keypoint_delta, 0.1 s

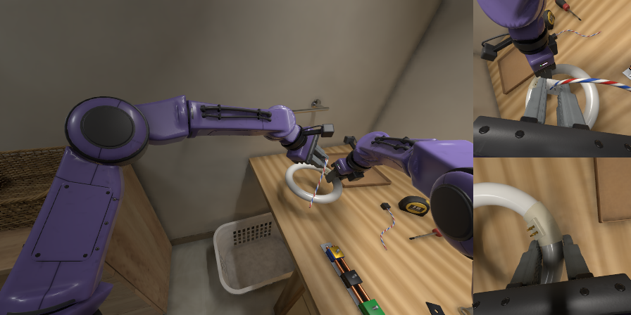R 376 454 462, -6 92 38, 99 0 16, 33. L 261 321 401, 77 64 8, -40 57 -72, 19. Base. Head 17 37. Camera 558, 0 61 79, 100 0 0

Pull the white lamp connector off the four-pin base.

R489540536546500509482501493 L492503517503495526483520504 B500500500 E499500
